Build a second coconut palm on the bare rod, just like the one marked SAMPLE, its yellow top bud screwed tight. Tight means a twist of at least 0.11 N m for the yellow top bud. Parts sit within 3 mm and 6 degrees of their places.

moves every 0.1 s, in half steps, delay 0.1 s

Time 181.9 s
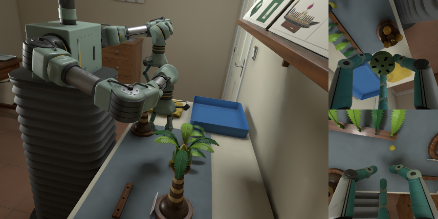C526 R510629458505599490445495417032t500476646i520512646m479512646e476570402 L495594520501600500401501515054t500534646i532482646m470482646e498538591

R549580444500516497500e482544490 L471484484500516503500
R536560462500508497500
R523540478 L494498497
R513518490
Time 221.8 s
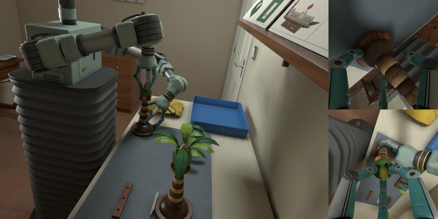C526 R485597514501600499598499482030t500477646i520512647m480511647e484525445 L489644515440577479493468406099t500558646i550471647m451471647e494585590

R497498497500360500500
R499498499500368500500t500504501i495497500m505497500
R499498499500384500500
R499498499500416500500t500505500
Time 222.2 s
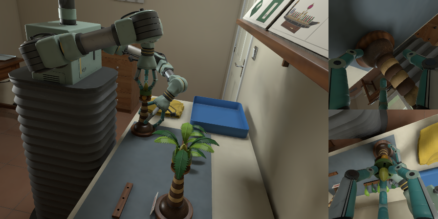C526 R484598514501600500579499561025t500479647i518511647m482510647e483523445 L489644515440577479493468406099t500558646i551471646m451471647e494585590

R499496499500454500500t500504498i495497498m505497498
Rt500502499i499499499m502499499
hold
R496498499
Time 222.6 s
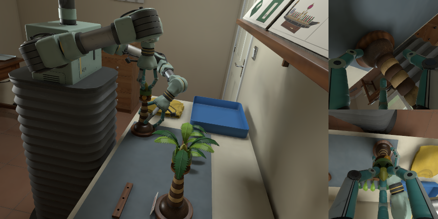C526 R485597514501600500559499581020t500482646i516510647m484509647e483522445 L489644515440577479493468406099t500558646i550471646m451471647e494585590

Rt500501500 Li511494499
R496498499500516500500t500504499i493496497m508496497
R499498499500546500500t500510496i487492493m515492493
R499498499500582500500i487492493m514492492
R496498499500612500500t500508496i488493494m512493493e507518499
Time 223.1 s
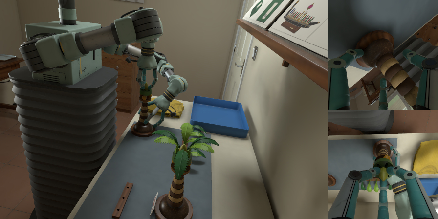C526 R485598514501600500571499570017t500484646i515508646m486508647e483522446 L489644515440577479493468405099t500558646i550471646m451471647e494585590

R496498499500630500500t500507496i489494494m510493494
R496498499500638500500t500508496i488494494m511493494
R497498497500640500500t500508496i487493493m512492493
R496496499500640500500t500511495i485492492m515491492
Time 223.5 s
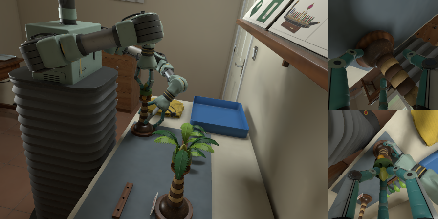C526 R485598514500600499600500500017t500484646i515509646m486508646e484524446 L489644515440577479493468405099t500558646i550471646m451471647e494585590

R497496497500640500500i484492491m515490491
R496496499500640500500e507526496
R496498499501640499500
R496498499501640499500
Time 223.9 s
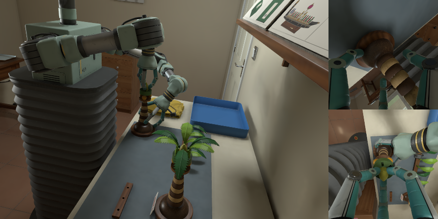C526 R485598514499600499565500424016t500484646i515509646m486508646e484527445 L489644515440577479493468405099t500558646i550471646m451471647e494585590

R497496497500640500500
R497496497500640500500
R497496497500642500500
R496498499500642500500i485492492m513491492e509536494
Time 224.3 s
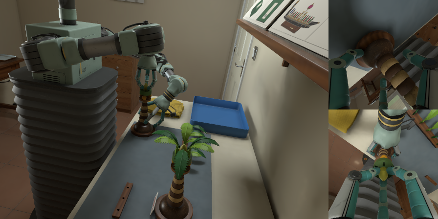C526 R485598514499600500485500401016t500484646i515508646m486508646e486532444 L489644515440577479493468405099t500558646i550471646m451471647e494585590

R496496499500640500500
R497498497500640500500
R497496497500640500500
R497498497500640500500
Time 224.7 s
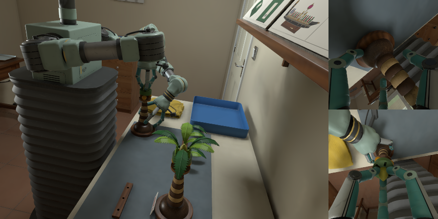C526 R485598514499600500415500447016t500483646i515508646m486507646e487537444 L489644515440577479493468405099t500558646i550471646m451471647e494585590

R496498499500640500500
R497496497500640500500e506542503
R496496499500640500500i485494493
R497498497500642500500
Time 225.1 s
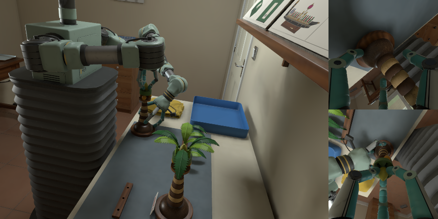C526 R485598514500600501405500530017t500483646i515507646m486508646e488543444 L489644515440577479493468406099t500558646i550471646m451471647e494585590

R496498499500642500500
R497498500500640500500i486496493m511488492
R497496500500630500500t500507496i490501496m506488495 Li511493499
R499496499500616500500t500507497i490502497m505488496
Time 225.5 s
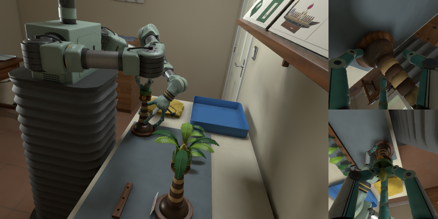C526 R484598514500600501460500592016t500484646i515505646m488511646e488550445 L489644515440577479493468406099t500558646i550471646m451471647e494585590

R499498499500586500500t500504499i495501499m503494498
R497498497500548500500t500501500i500499500m501500500
Rt500499500i501500500m500502500
R499498499t500497499i501501499m499502499
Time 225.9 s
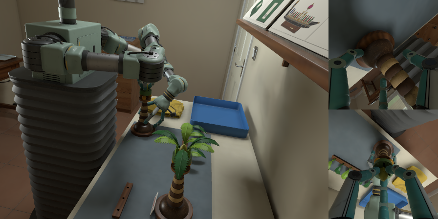C526 R484598514501600500507500600019t500483647i516505646m486511647e488554446 L489644515440577479493468406099t500558646i550471646m451471647e494585590

Rt500496499i502502499m498502499 Li511493500
Rt500496500i503503500m498502499
Rt500498500
Ri502503500m498500500 Li511492499
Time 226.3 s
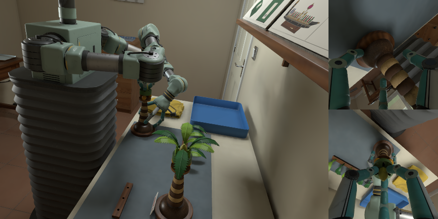C526 R485598514500600500507500600026t500478646i519508646m483514646e488554446 L490644515440577479492468406099t500558646i550471647m451471647e494585590

Rt500499500i501503500m497499500
hold
Rt500499501i500502501m498499501
hold
Li512493498
Rm500499500
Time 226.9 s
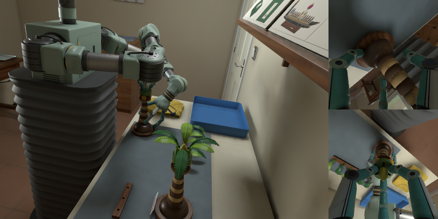C526 R485598514501600500507500600030t500477647i520511647m480512647e488554446 L490644515440577479492468406099t500558646i550471647m451471647e494585590

R496498499500488500500
R496498499500466500500
R499498499500438500500
R499498499500416500500
R499498499500404500500e499476493
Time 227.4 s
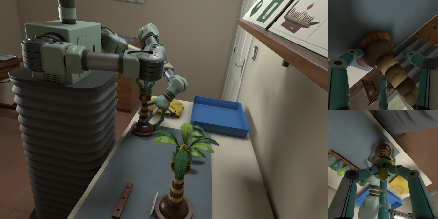C526 R484598514500600500489500599030t500477647i520511647m480512647e488553445 L490644515440577479493468406099t500558646i550471647m451471647e494585590

R497498497500398500500
R497498497500402500500t500506500i495497500m505497500 Li512493498
R499494499500414500500
R499496499500438500500t500506500i495497500m505497500 Li512492498
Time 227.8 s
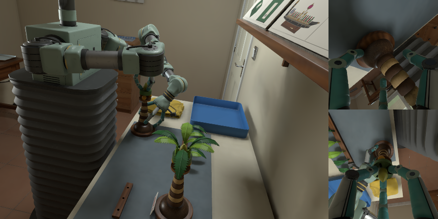C526 R484598514500600500435500576028t500478647i519511647m481511647e488548444 L490644515440577479492468405099t500558646i550471647m451471647e494586590

R497498497500466500500t500503499i495498498m505497498
Rt500507496i491495495m510494494
R496498499t500509495i489493493m513493493
R497498500500512500500t500508496i491494495m511495494
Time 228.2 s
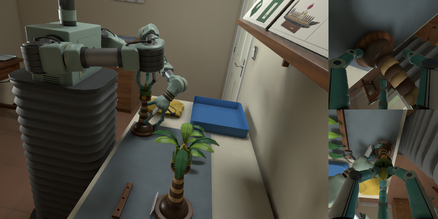C526 R485598514500600500416500555018t500483647i514508646m484508647e488545444 L489644515440577479493468406099t500558646i551471646m451471647e494586590

R497498500500534500500t500509496i489493494m513494493
R496496499500562500500i490495495m512494494
R497496497500584500500i489495495e503530503
R497496497500598500500m511492494
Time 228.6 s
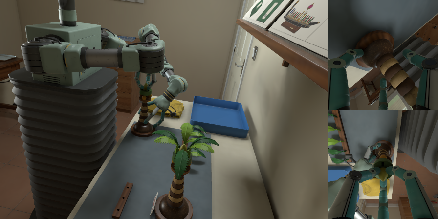C526 R485598514500600500427500568017t500484646i515506646m486509646e488547444 L489644515440577479493468406099t500558646i550471646m451471647e494586590

R496498499501604499500t500509496i486497494m511490493
R497498500501598499500i487499495m509488494 Li511493499
R499496499500586500500t500507497i488502496
R499498499500562500500t500504498i495500498m504494497
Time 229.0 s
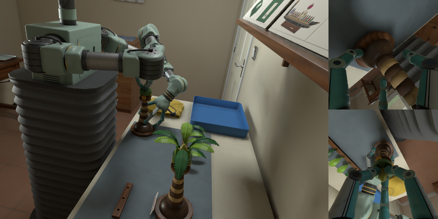C526 R484598514501600501479500598016t500484646i514504645m488513646e488552445 L489644515440577479493468406099t500558646i551471646m451471647e494585590

R500498497500536500500t500501500i501499500m499499500
Rt500499500i502500500m497499500
Rt500498500i503501500m496499500
R499498499t500496499i503502500m496500500
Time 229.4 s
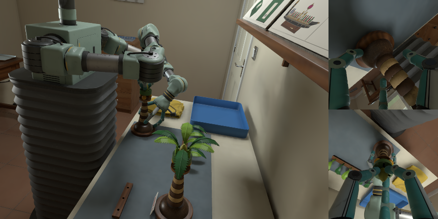C526 R484598514501600500507500600019t500483646i516504646m487515646e488555446 L489644515440577479492468406099t500558646i551471646m451471647e494585590

Ri503502500m497501500 Li510494499
Ri502502500m498501500
Rt500498500i502503500m498499500
Rt500498501i501504501m498498501
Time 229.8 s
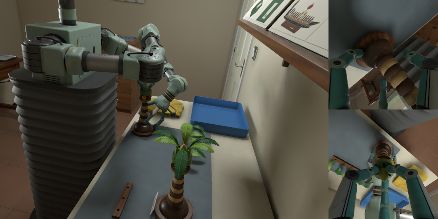C526 R485598514501600500507500600026t500479645i519506646m483515646e488555446 L490644515440577479492468406099t500558646i551471646m451471647e494585590

Ri501504501m498497500 Li510494500
Ri500503501m498498500
Ri500502500
Rm499499500
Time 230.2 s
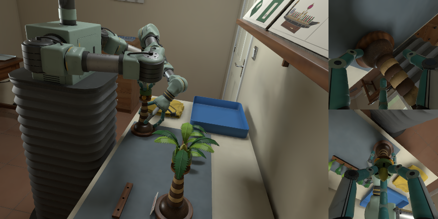C526 R485598514501600500507500600029t500477646i520511647m481512646e488555446 L490644515440577479493468405099t500558646i550471647m451471647e494585590

Ri500501500
R497484497 L499494501i510494499
R497460497 L503476503
R499440490 L518450507
R500432477 L539426512501498501500i504497499
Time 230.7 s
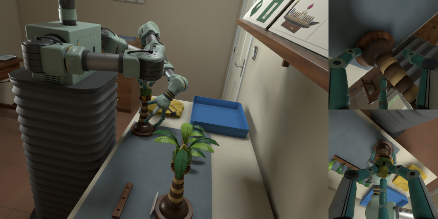C526 R485594514501600500507500600029t500477646i520511646m480511646e488553446 L490642516440577479493468405104t500558646i557467647m451471647e494585590

R505448456 L556426512508490500500t500492500i493504500m507504500
R514476431 L564446502521476502500t500488500i489506500m510506500
R522512408 L568474490537454503500t500491500i489507500m510506500
R534542392 L575496477554432504500i489507500m510506500
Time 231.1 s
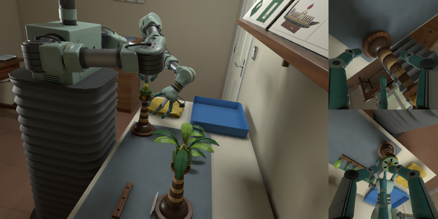C526 R487586506501600500507500600029t500477646i520511646m480511646e488546440 L500631518441578479502475403089t500549647i551470646m457475647e497577590

R538562385 L577506467564414505500t500499500i489507500m510506500
R540574386 L575508460568404504500t500497500i489506500m510506500
R537578389e467560398 L567506454566398502500t500489500i489506500m511506500
R537580389 L557500450565396501500t500488500i490506500m511506500
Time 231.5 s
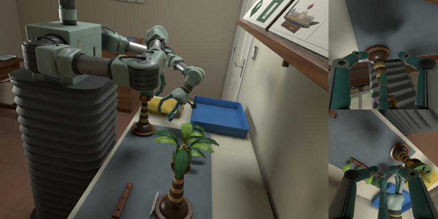C526 R494598486500600501507499600029t500477646i520511646m480511646e485552420 L515633512449584481551512415068t500546647i539478646m469482647e502574580

R535578387 L546494444561394499500t500488500i490506500m511506500
R535580384 L535490438559394498500t500488500i490506500m511506500
R535576384 L529488435557392498500t500488500i490506500m510506500e511506431
R535572384 L525486437552388496500t500488500i490506500m505503500e509504435
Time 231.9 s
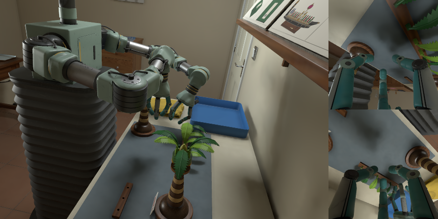C526 R501612466500600501507499600029t500477646i520511647m480511646e477562402 L524632502460590485589535472039t500530647i527484646m481489647e505573569

R531566391 L525486445547388496500t500488500i490506500m504502499e506506441
R525556406 L527488457542390495500t500495500i491505500
R519542428 L526492469535400496500t500496500i496502500m501501500
R511530451 L521500482528416495500m501501500
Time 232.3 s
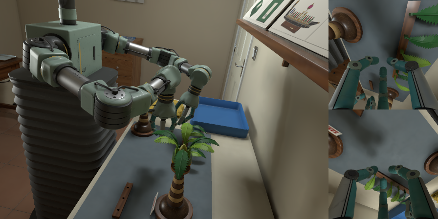C526 R507624447500600501507499600029t500477646i520511647m480511646e468568390 L529631493471595488584531544019t500518647i516491647m486492646e506573559

R506516472 L518518493518438496500t500495498i496502498m505503498
L517544497511462497500t500499500i498501500m501500500
L513556499507480499500m499500500
L508552500
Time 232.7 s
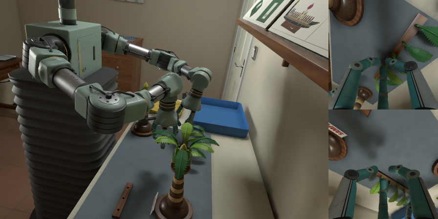C526 R508628442501600501507499600029t500477646i520511647m480511646e464570386 L533635491477597490563523574013t500515646i514492646m488493646e506575555

L503534500
hold
L499502501499500499500
hold
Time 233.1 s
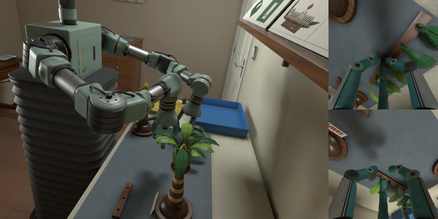C526 R508628442501600501507499600029t500477646i520511647m480511646e464570386 L534641491477597491562522575016t500516647i514492647m486492646e505579553

hold
R499498501
hold
R500498503
L496496504
hold
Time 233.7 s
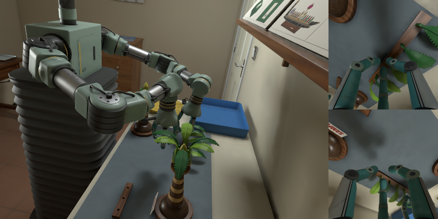C526 R508628442501600501507499600029t500477646i520511647m480511646e465570386 L534641491477597490562522575016t500516647i514492647m486492646e505579553

hold
hold
L501506499
L503512497499500501500
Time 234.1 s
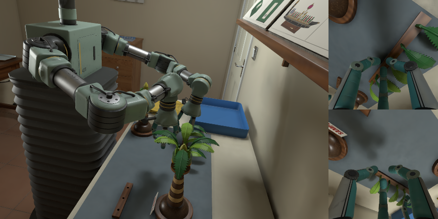C526 R508628442501600501507499600029t500477646i520511647m480511646e465570386 L534641491477597490562522575016t500516647i514492647m486492646e505579553

R499498501 L506520497
L507520499
L510518499
L510514499
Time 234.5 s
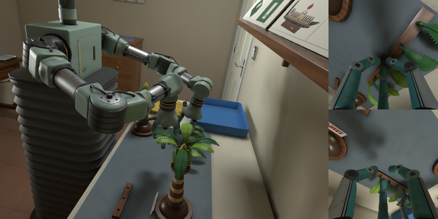C526 R509628442501600501507499600029t500477646i520511647m480511646e465570386 L536645490476597490562523575016t500516647i514492646m486492646e504581551

L513510499
L513508499
L517506497
L517502497i497502500
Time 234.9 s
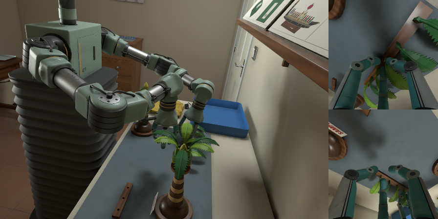C526 R509628442501600501507499600029t500477646i520511647m480511646e465570386 L538647490476597490562523575016t500516647i514492646m486492646e504581548

L510500499i496502500
L500498500i496503500m500499500
L493498504i496503500
L489496506i496503500
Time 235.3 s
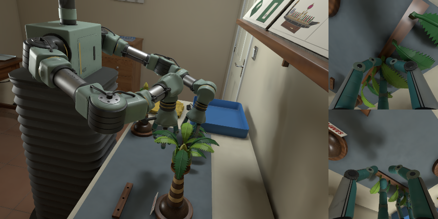C526 R509628442501600501507499600029t500477646i520511647m480511646e465570386 L541648489477597490562523575013t500516647i510494647m486492646e504581545

L490496504i495502500
Li495503500
Lt500497499i497501498m503502499
Lt500494498i495503497m506504498
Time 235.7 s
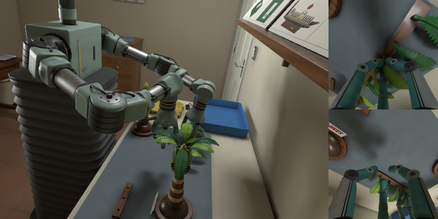C526 R508628442501600501507499600029t500477646i520511647m480511646e465570386 L539648490477597490562523575010t500516647i506496647m486491646e504581546

L496496501i496503496
L494490503t500497499i497502498
L496486504m502501499
L497482503m502500499
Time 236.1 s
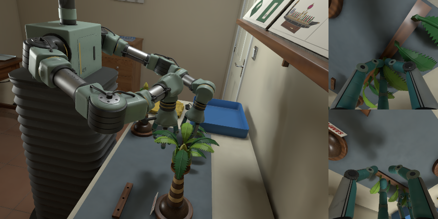C526 R509628442501600501507499600029t500477646i520511647m480511646e465570386 L539647490477597490562523575005t500512646i505497646m489494646e504581547

L497480503t500499499
L496476501
L497474503
L496472501
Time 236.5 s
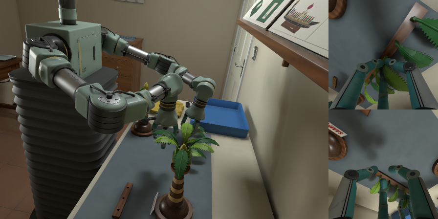C526 R509628442501600501507499600029t500477646i520511647m480511646e465570386 L539644490477597490562523575005t500513645i505497646m489493646e505579548

L499480501
L497488500
hold
hold
hold
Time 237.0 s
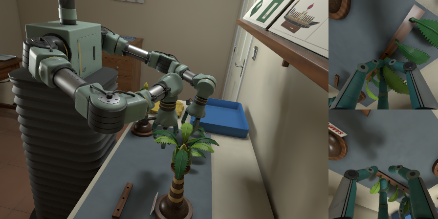C526 R509628442501600501507499600029t500477646i520511647m480511646e465570386 L539641490477597490562523575004t500513645i505497646m489493646e505578548

R503492511503478500500 L497472503
R511486523506454503500 L496444504
R519478537511424503500 L484416513501504499500
R526472547516404502500 L469406522504512501500
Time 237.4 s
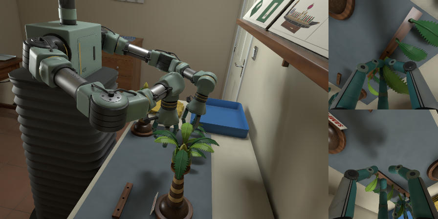C526 R510627444499600503490497599029t500477646i520511647m480511646e466569387 L539636490477597490562523575004t500513645i505497646m489493646e506575549

R529468553518390499500 L444400537506520503500
R532466558521384496500 L426398544508526506500i498502499m503500499
R535464561523382495500 L410396548508530506500t500498499i497503498m503501498
R537462564524382490500 L403396544510532507500m504501498e501442541
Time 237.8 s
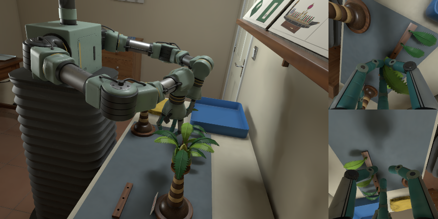C526 R515622454494599512431487571029t500477646i520511647m480511646e471564393 L529619496475597496570521568004t500513645i505497646m489493646e508565558

R540460570526384486500 L399398534510532507500e501440527
R543458576529384483500 L395400524508530509500t500497499m502501499
R546456578530386482500 L395398521508530509500
R546452578530390479500 L399396523508530511500
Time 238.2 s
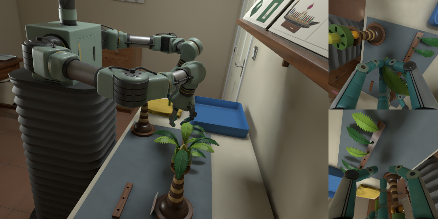C526 R523615467489597523401487506029t500477646i520511647m480511646e478559403 L512601502472596506581520555004t500512645i505498646m490493645e508554565

R542456571529402478500 L409398524508528511500
R533464563524416479500 L418410524507526510500
R523474544519438485500 L430432520506522509500
R515482530511458489500 L445460518504518507500
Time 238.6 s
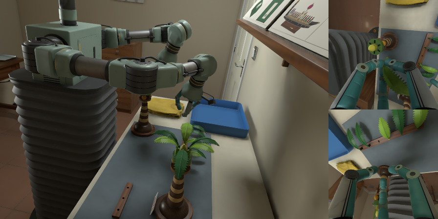C526 R530608479484594531414502449029t500477646i520511647m480511646e483554416 L496584507469594515588522541004t500512645i505498646m490493645e507542566

R507490513507480493500 L460500514
R501494504504492496500 L473530510501506504500t500499500i497501499m501501500
L482542507
R497498500 L489536506
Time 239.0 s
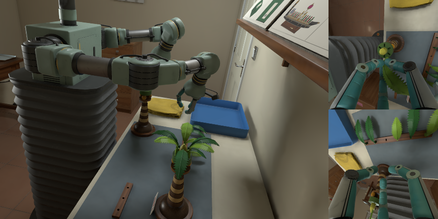C526 R532606482484593533422508438029t500477646i520511647m480511646e485553420 L490584509467593519590525536004t500513646i505497646m489493645e506541567

L494522503
Li498502498
hold
Lm502500499
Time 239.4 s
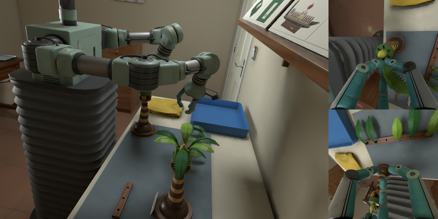C526 R532606482484593533422508438029t500477646i520511647m480511646e485553420 L489589510467592519590525535004t500513646i504497646m489493646e507546567

hold
hold
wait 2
R494498497 L496498499
hold
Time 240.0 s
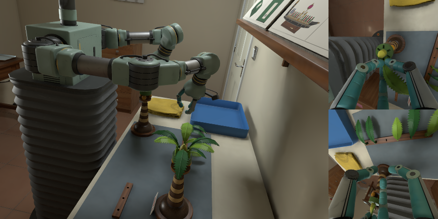C526 R532606482484593533422508438029t500477646i520511647m480511646e485553420 L489589510467592519590525536004t500513646i504497645m489493646e507546567

R494496497
hold
hold
L499498501503502500500i498501499
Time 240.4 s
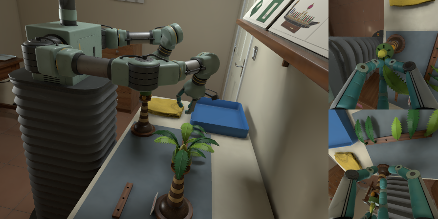C526 R532606482484593533422508438029t500477646i520511647m480511646e485553420 L489589509467592519590525536004t500513646i504497645m489493646e507546567

L499498501503504500500
L499498501504504501500
L499500501503504500500
L499500501503504500500
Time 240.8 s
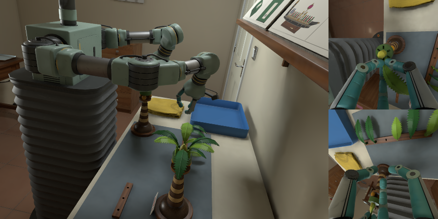C526 R532606482484593533422508438029t500477646i520511647m480511646e485553420 L489589510467592521591525534004t500513646i505497645m489493646e507545567

hold
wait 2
Lt500498499m502501499
hold
hold
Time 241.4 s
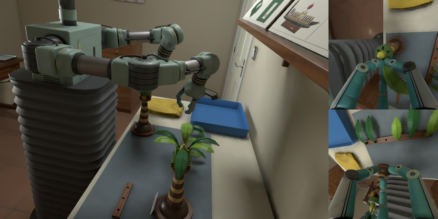C526 R532606482484593533422508438029t500477646i520511647m480511646e485553420 L490589510467592523591524533004t500513646i505497645m489493646e507544566

L494502500499498501500
L496504501
L496506501i499502499
L497504500
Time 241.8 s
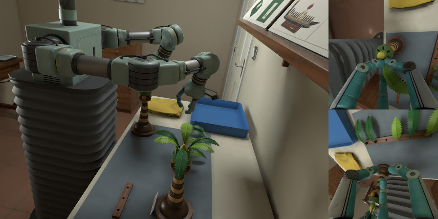C526 R532606482484593533422508438029t500477646i520511647m480511646e485553420 L489590510467592522591525534004t500512646i505497645m489493645e507545566

L497504500
L497504500
hold
hold
